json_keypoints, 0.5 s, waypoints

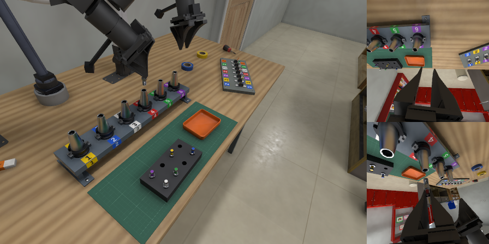R 348 113 180, 42 54 -73, -78 63 2, 9. L 356 319 205, 37 -11 -92, 33 94 2, 26. Camera 686 -269 472, -32 65 -69, 85 52 9
{"right": {"points": [297.5, 47.9, 267.5, 359.9, 103.6, 180.2, 337.0, 122.2, 180.7]}, "left": {"points": [312.2, 332.4, 315.9, 364.0, 341.2, 205.6, 348.8, 297.7, 204.6]}}

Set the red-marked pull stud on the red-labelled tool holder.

{"right": {"points": [292.9, 48.0, 259.5, 351.7, 106.0, 171.8, 336.2, 118.7, 172.2]}, "left": {"points": [312.1, 332.3, 315.7, 363.9, 341.3, 205.4, 348.6, 297.3, 204.4]}}
